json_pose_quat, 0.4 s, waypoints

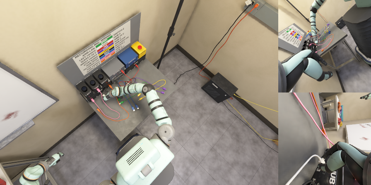R 627 -124 41, 59 0 -81, 0 100 0, 7, tips 11 24 104, 13 49 105, 5 38 53. L 412 369 236, 0 0 -100, -26 97 0, 13, tips 13 -22 104, 13 -57 105, 5 -37 62. Base. Camera 158 -14 1304, 22 -27 -94, -68 -73 6
{"right": {"position": [0.627, -0.124, 0.041], "rotation": [0.312, 0.002, 0.950, 0.000], "gripper": 0.007, "thumb": [0.011, 0.024, 0.104], "index": [0.013, 0.049, 0.105], "middle": [0.005, 0.038, 0.053]}, "left": {"position": [0.412, 0.369, 0.236], "rotation": [0.001, 0.130, -0.992, 0.001], "gripper": 0.013, "thumb": [0.013, -0.022, 0.104], "index": [0.013, -0.057, 0.105], "middle": [0.005, -0.037, 0.062]}, "base": [0.000, 0.000, 0.000]}

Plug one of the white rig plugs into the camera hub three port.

{"right": {"position": [0.643, -0.123, 0.040], "rotation": [0.310, 0.032, 0.950, -0.002], "gripper": 0.000, "thumb": [0.013, 0.034, 0.101], "index": [0.015, 0.040, 0.102]}, "left": {"thumb": [0.012, -0.022, 0.104], "index": [0.012, -0.057, 0.105]}}
